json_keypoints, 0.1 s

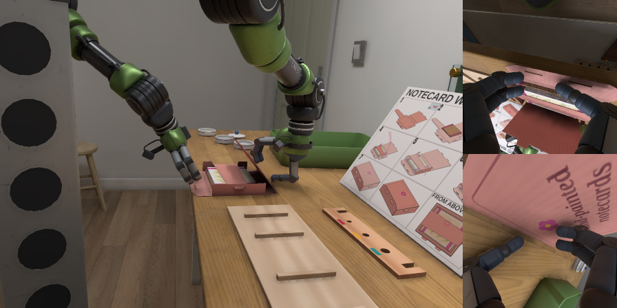R 425 -23 29, -20 60 -77, -23 74 64, 45, tips 0 -32 130, 12 31 130, -12 30 130. L 253 38 13, 27 -51 -82, 59 76 -28, 44, tips 0 31 129, 12 -30 130, -12 -30 131. Base. Camera -198 -629 307, 62 74 -26, 78 -63 5
{"right": {"points": [448.5, -95.1, 121.4, 432.3, -46.6, 8.0, 417.0, 1.4, 49.6], "thumb": [0.0, -32.0, 129.7], "index": [11.5, 30.6, 130.4], "middle": [-11.5, 30.4, 130.5]}, "left": {"points": [220.5, 99.2, 111.6, 271.5, 62.6, 4.4, 233.7, 13.7, 22.5], "thumb": [0.0, 31.1, 129.4], "index": [11.5, -30.3, 130.5], "middle": [-11.5, -30.4, 130.6]}, "base": [0.0, 0.0, 0.000]}

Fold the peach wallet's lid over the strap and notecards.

{"right": {"points": [444.7, -92.6, 112.7, 429.0, -44.7, -1.0, 413.7, 3.6, 40.3], "thumb": [0.0, -31.4, 129.9], "index": [11.5, 30.3, 130.1], "middle": [-11.5, 30.9, 130.9]}, "left": {"points": [221.8, 102.8, 102.8, 275.6, 71.0, -7.2, 228.9, 10.3, 16.8], "thumb": [0.0, 49.2, 134.4], "index": [11.5, -30.8, 130.5], "middle": [-11.5, -30.1, 130.6]}, "base": [0.2, 0.0, 0.000]}
